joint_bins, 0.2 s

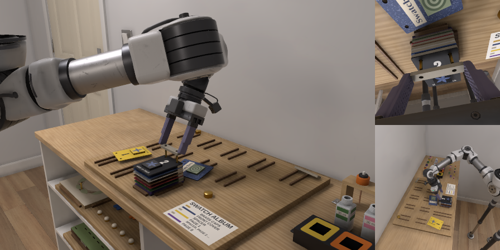R joints 53 104 -100 107 -57 94 50, 621 -7 115, -47 1 -88, -1 -100 0, 74. Torso joints 645. Base. Camera 127 -674 448, 60 73 -32, 77 -64 -2

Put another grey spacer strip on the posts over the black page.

128 127 126 128 126 127 128 148 128 128 128 128
